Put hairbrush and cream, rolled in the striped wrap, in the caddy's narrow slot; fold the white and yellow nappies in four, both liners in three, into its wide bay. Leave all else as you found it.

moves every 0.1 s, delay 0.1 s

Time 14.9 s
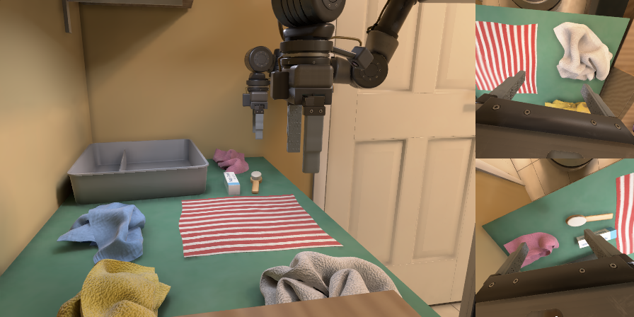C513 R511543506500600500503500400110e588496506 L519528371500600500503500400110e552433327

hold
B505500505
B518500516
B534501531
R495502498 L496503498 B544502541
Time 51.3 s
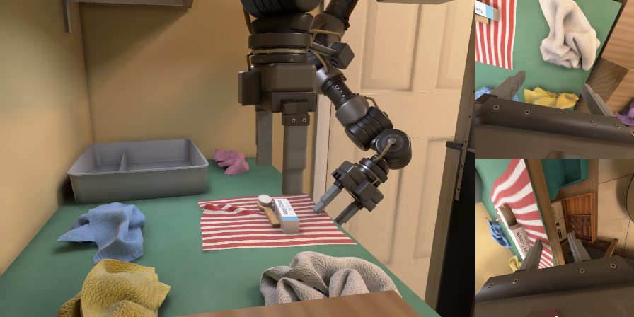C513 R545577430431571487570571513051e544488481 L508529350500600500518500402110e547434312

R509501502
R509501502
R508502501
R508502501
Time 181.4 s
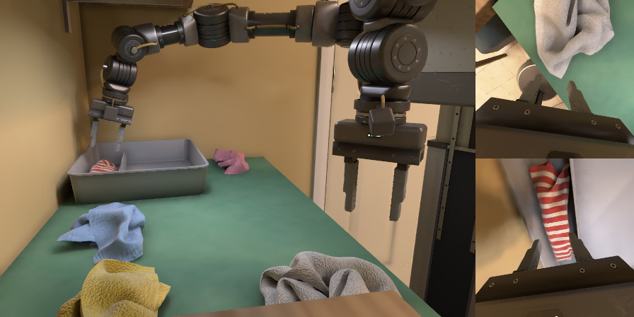C513 R403548487475596494593526525054e479465505 L545547366501600500417501556051e568448319

R504491500
hold
hold
hold
R509500498501497499500
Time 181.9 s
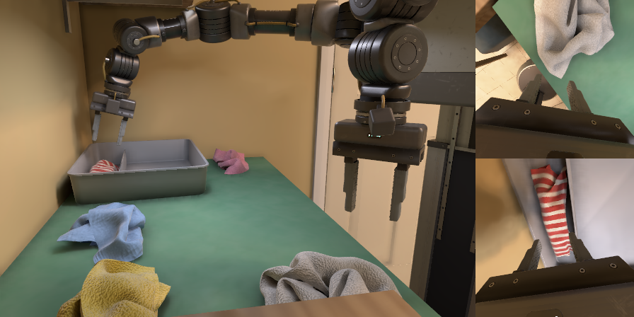C513 R404545487475597494593526525054e479462508 L545547366501600500417501556051e568448319

R519500496502495499500
R532500493502492498500
R541500491503489497500
R547501490504487496500e509488524
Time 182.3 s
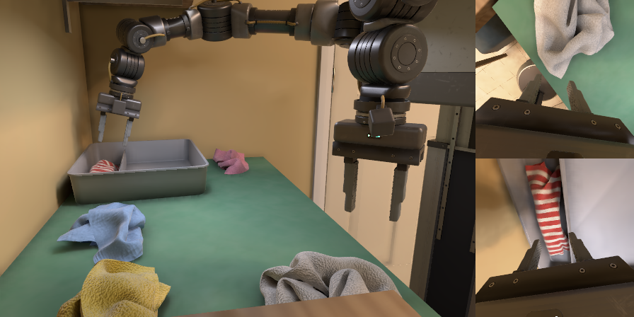C513 R410545485476597494592524531054e481460514 L545547366501600500417501556051e568448319

R547500489504487496500e508490520
R546501488504487496500
R544501485504486495500
R540502483503485494500
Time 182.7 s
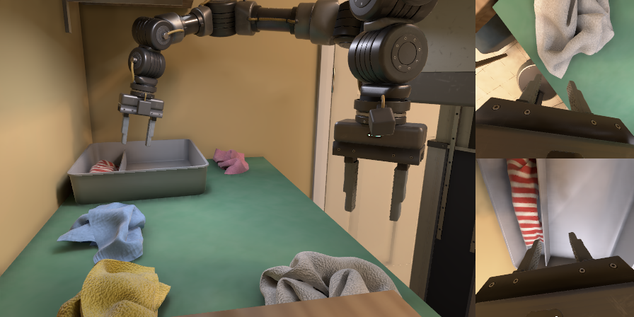C513 R428545481482598496586518548054e484457522 L545547366501600500417501556051e568447319

R537502479503484493497
R535503478503484493500
R535503477503483494500
R536503477502483494500
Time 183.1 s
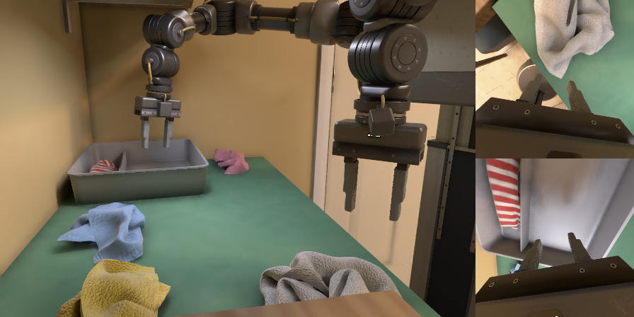C513 R443546474490599497575509565051e484456521 L545547366501600500417501556051e568448319

R535502478502484493500e496494487
R528501482502487494500
R520501487502490496500
R512500493501494498500
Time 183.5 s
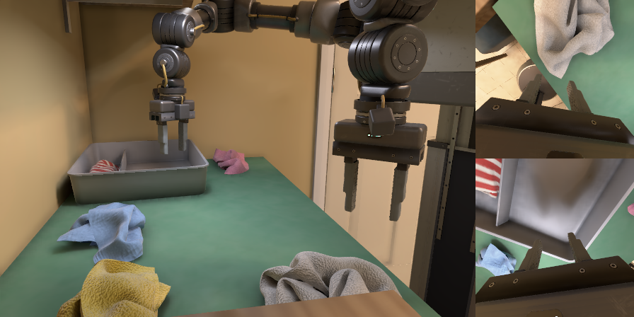C513 R457547465499600499559501581051e482454515 L545547366501600500417501556051e568448319

hold
hold
R500500500
hold
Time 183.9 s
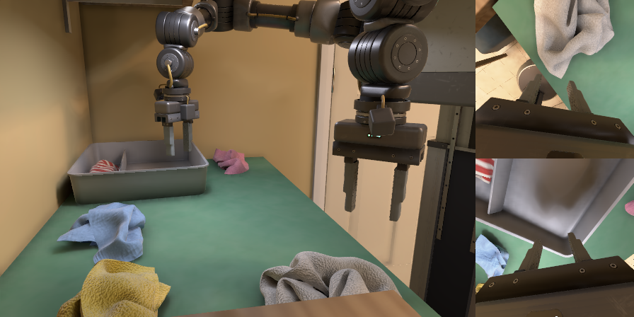C513 R459547464500600500556500583051e482454515 L545547366501600500417501556051e568448319

R499500498
R499500498 L501500499 B500500498
R500500497 L502500499 B500500496
R500500497500499500500 L502500498500499500500 B500500493
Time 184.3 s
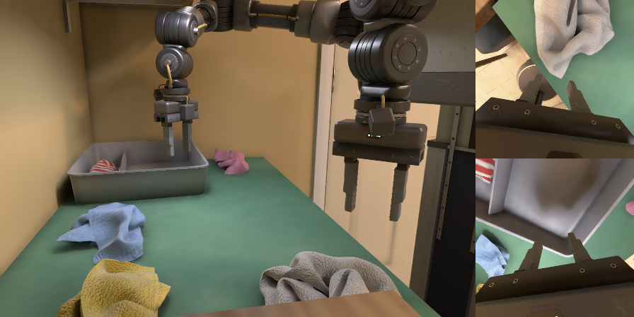C513 R459547464500600500557500582051e482454515 L545547366501600500417501556051e567448319

R500500496 L502500498 B500500491
R499500494500499500500 L503500497500499500500 B500500488
R499500491500499500500 L504500496500498500500 B500500487
R498500488500498500500 L505500494 B500500485
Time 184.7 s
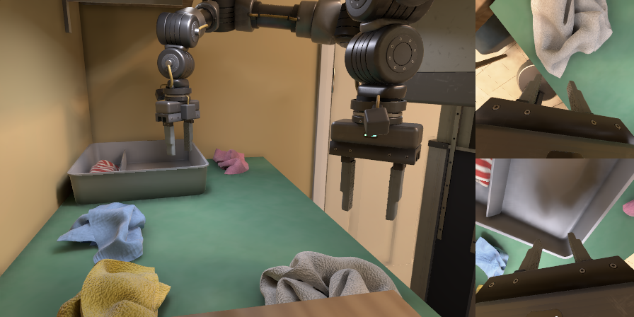C513 R459547467500600500558500581051e484454517 L543547368501600500418501558051e564448319

R498500485500497500500 L507500493500497500500 B500500484
R498499483500497500500 L508500492500497500500 B500500482
R498499481500497500500 L509499491500497500500 B500500481
R497499480500496500500 L509499490500497500500 B500500479
